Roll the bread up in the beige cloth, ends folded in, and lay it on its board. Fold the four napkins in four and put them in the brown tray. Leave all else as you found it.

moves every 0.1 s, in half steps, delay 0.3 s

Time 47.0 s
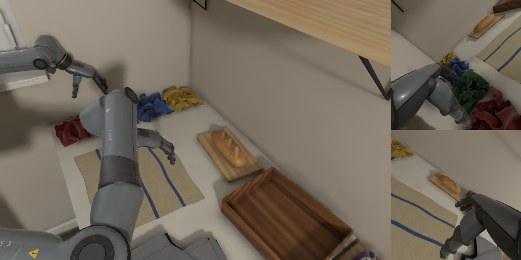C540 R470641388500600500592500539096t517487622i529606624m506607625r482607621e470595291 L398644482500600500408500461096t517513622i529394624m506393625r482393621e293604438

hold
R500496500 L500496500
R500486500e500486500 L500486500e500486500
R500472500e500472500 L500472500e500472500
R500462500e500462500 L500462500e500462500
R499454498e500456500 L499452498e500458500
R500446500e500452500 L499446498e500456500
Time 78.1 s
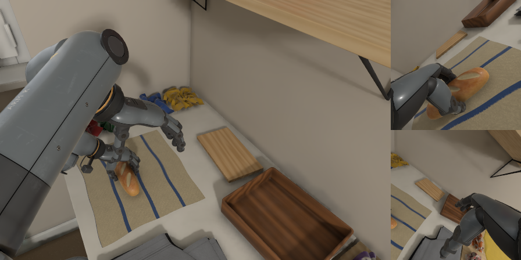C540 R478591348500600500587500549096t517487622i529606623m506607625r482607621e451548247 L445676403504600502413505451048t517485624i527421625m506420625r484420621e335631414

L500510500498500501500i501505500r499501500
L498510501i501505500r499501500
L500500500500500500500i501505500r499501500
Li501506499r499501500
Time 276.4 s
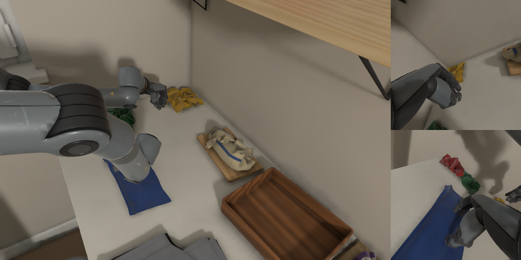C540 R453675405500600501452499588060t516508624i527585625m506585625r484585621e458560329 L470652473507599512451514414005t517462623i525442624m506441624r486439621e367609422

R496516498
R500508500
R500508500498500501500
hold
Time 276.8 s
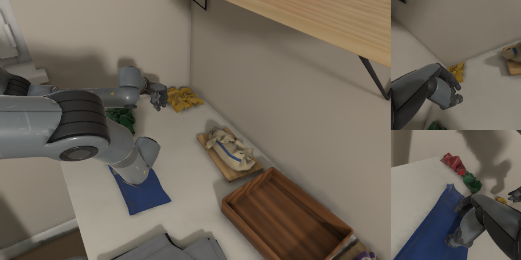C540 R452679405500600501452499588060t516508624i527585625m506585625r484585621e457563329 L470652472507599512451514414011t517467624i525440625m506440625r486439621e367609422

Rt501501500
hold
hold
R499506498t500503500i500498500m500499500r500495500
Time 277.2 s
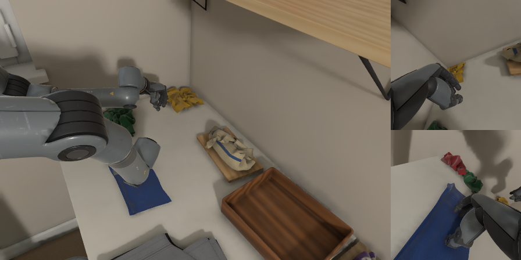C540 R452680406500600500452499588061t516508624i527585625m506585624r484585621e456564330 L469652472507599512451514414011t517467624i525440625m506440625r486439621e367609422

Rt501510500i500495500m500498500r501494500
Rt501516499i499492500m500496500
Rt501518499i499491500m500495500r500497500
R499506498503500500500t501515498i499491499m500493499r500496500
Rt501512498i499491499m500492499r501493500
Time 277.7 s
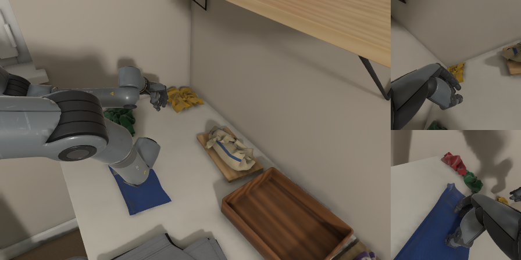C540 R452680406500600500452499588055t517511623i527582625m506584624r484580621e456564330 L469652472507599512451514414011t517467624i525440625m506440625r486439621e367609422

R500506497t501509499i499491499m500493500r501492500
Rt500505499m500494500r501493500
R500506497t500505499i500494499m500495500r500494500
Rt500501500i500497500m500496500r500495500
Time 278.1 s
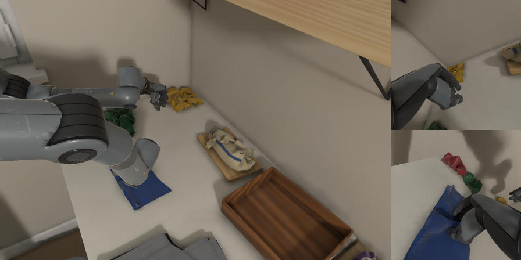C540 R452680406499600502452498588028t518529621i526572624m506575623r485574621e456564329 L470652472507599512451514414011t517467624i525440625m506440625r486439621e367609422

R502506499t500503500i500496500m500496500
R502506499500500500500r500497500
Rt500506499i500495499m500497500r500497500
R502508496i500495499m500497500r500497500
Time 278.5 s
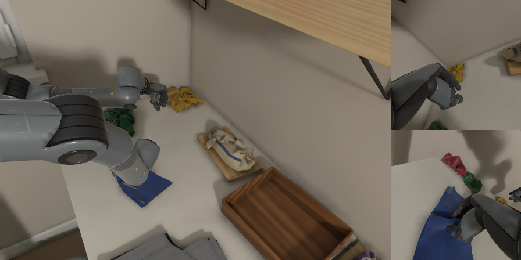C540 R452680406499600502452498588018t518533621i525567623m506569624r486567621e456565329 L469652472507599512451514414011t517467624i525440625m506440625r486439621e367609422

R500508497500500500500t500506499i500495499m500496500r500497500
R500506497i500496500
Rt501504499i500496500m500497500r500497500
R503506498500500500500t501504499i500496500
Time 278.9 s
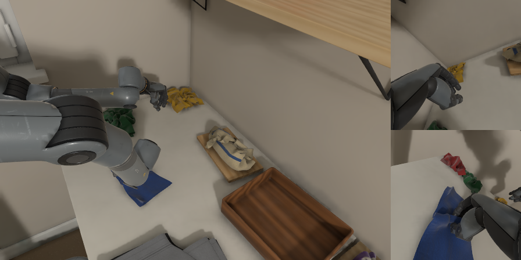C540 R452680406499600502452497587009t517538620i525562623m506565623r486563621e456565329 L469652472507599512451514414011t517467624i525440625m506440625r486439621e367609422

Rt501504499i500496499m500497500r500497500
R502508496500500500500t501504499
R500506497i500497499m500498500r500498500
Rt501504499m500498500r500498500
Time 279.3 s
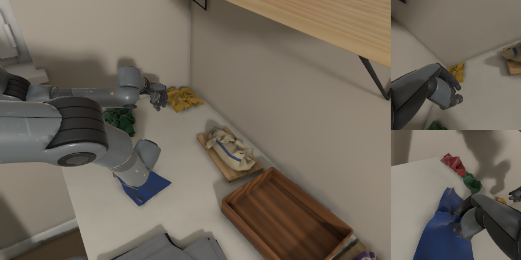C540 R452680406499600503452497587002t518541620i525558623m506562623r486560621e456565328 L469652472507599512451514414011t517467624i525440625m506440625r486439621e367609422

Ri500496500
R500508497500500500500t500505499
Ri500496499m500498500r500499500
R502508496t501506499i500496499m500497500r500498500
R500506497t501506498
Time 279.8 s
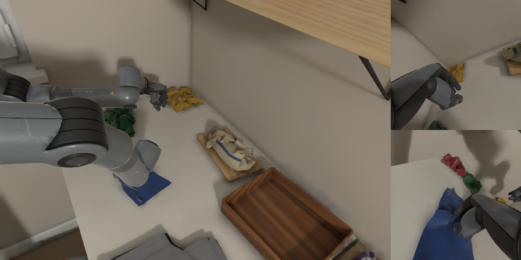C540 R452680406498600503452496587001t518541620i524557623m506560623r486557621e457566328 L469652472507599512451514414011t517467624i525440625m506440625r486439621e367609422

Rt501506498i500495499
R500508497t501507498i499494498m500497499r500499500
Rr500499500
R500508497
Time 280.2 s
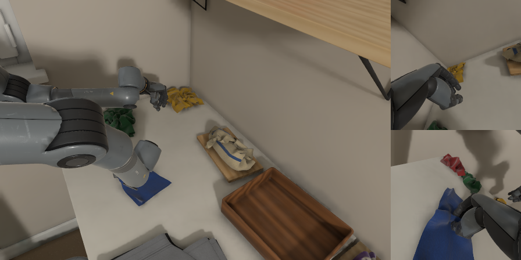C540 R452680406498600504452496587000t518542621i524557623m506559624r487556621e457566328 L469652472507599512451514414011t517467624i525440625m506440625r486439621e367609422

Ri499493498m500497499r500499500
Rr500499500
R500498497t501511495i499491497m500496498
R500478497t501513495m500495498r500499500
R500460500i499491497e520474487
R500452500e521466484
